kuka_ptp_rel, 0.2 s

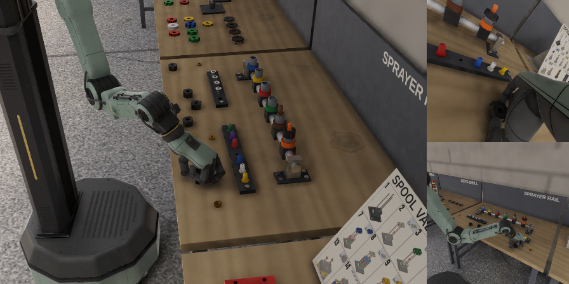R joints 55 21 93 18 -81 -28, 490 -452 802, 0 0 -100, 91 -42 0, 16, tips 23 31 128, 23 80 130, 8 52 83, -14 48 74. Torso joints 580. Base. Camera 502 -1509 1685, 2 82 -58, 100 -3 -1

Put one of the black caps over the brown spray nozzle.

PTP_REL {A1 0.01, A2 0.25, A3 0.66, A4 -0.04, A5 -0.86, A6 0.28}
GRIP(1.0)
SET_index({index_x 0.0, index_y -1.0, index_z 0.0})
SET_middle({middle_x 0.0, middle_y 0.1, middle_z -3.6})
SET_ring({ring_x 0.0, ring_y 1.0, ring_z -2.0})
